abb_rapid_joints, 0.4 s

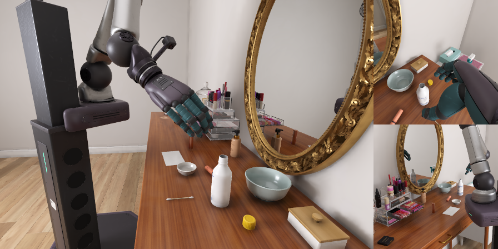R joints 73 30 -44 114 103 42 -68, 9 -514 219, 50 -23 -83, -37 -93 4, 76, tips 15 1 124, 21 92 126, 4 92 125, -12 93 122, -27 93 108. Torso joints 661. Camera -354 -749 328, 78 56 -26, 59 -81 2
MoveAbsJ [73.3,30.4,-43.8,114.0,103.2,41.8,-68.1], vmax, fine, tool0;
g_MoveTo 75.6;
Set_thumb [14.9,1.4,124.4];
Set_index [21.0,91.9,125.7];
Set_middle [4.0,92.0,125.4];
Set_ring [-12.5,93.1,121.8];
Set_little [-27.2,92.8,107.9];
Set_torso [661.2];

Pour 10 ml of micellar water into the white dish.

MoveAbsJ [76.5,35.8,-43.0,108.8,105.1,39.8,-60.5], vmax, fine, tool0;
g_MoveTo 75.8;
Set_thumb [15.1,0.9,124.0];
Set_middle [4.0,92.2,125.4];
Set_ring [-12.5,92.9,121.8];
Set_little [-27.3,93.7,107.9];
